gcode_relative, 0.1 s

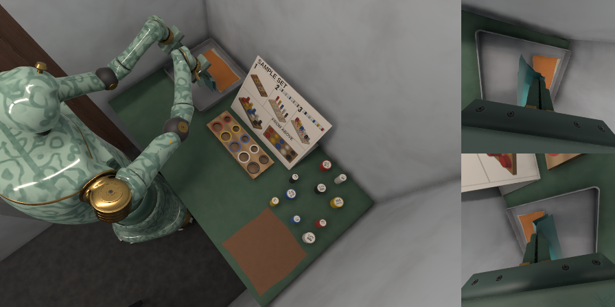R 649 29 157, 45 -7 -89, -88 13 -46, 2. L 671 224 159, 46 -5 -89, 88 -13 46, 2. Base. Camera 212 -571 1164, 23 25 -94, 71 -71 -1

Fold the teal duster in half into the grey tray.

T1 G91 G1 X0.8 Y-0.2 Z0.1 A-0.2 B-0.3 C0.0 S5.4
T2 G91 G1 X0.7 Y0.0 Z0.1 A0.0 B-0.2 C0.0 S0.0
